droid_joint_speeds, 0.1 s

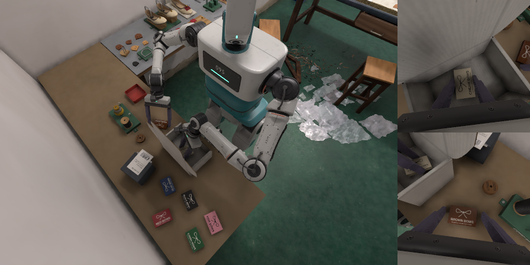R joints 9 62 -31 131 -132 68 15, 394 -224 22, 37 26 -89, 58 -82 0, 109. L joints 59 23 -85 116 -141 88 70, 409 9 27, 37 -13 -92, -34 -94 0, 54. Torso joints 373. Base. Camera 587 391 990, -28 -37 -88, -73 68 -5

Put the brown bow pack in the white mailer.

[0.00, -0.03, -0.02, -0.02, -0.03, 0.00, 0.00, 0.15, -0.01, 0.00, -0.01, -0.02, -0.01, -0.02, -0.01, 0.60, 0.000, 0.000, 0.000, 0.00]
